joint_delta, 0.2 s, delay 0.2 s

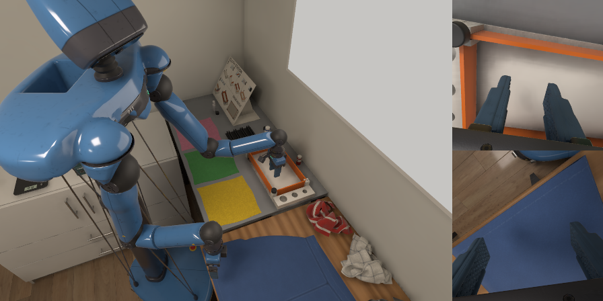R joints 6 -16 130 0 -114 -6, 320 -240 84, 0 0 -100, 0 100 0, 94. L joints 1 23 86 0 -109 23, 567 225 96, 0 0 -100, -40 92 0, 40. Torso joints 782. Base. Camera 434 -691 1133, -8 71 -70, 100 7 -4

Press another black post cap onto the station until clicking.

R499500500499500501500 L612508486498506482500 B500500500
